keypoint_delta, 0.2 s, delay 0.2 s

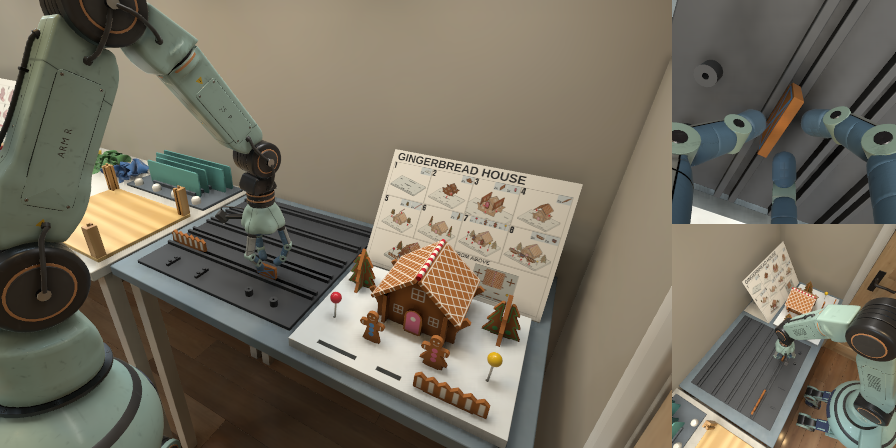R -157 510 741, 0 100 0, 50 0 87, 29, tips 0 -23 146, 19 11 147, -19 11 147. Base. Camera 573, 0 49 87, 100 -1 0

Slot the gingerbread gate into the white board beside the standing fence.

R500520500512500520489500482t500510499i489494498m511494498 B500500500
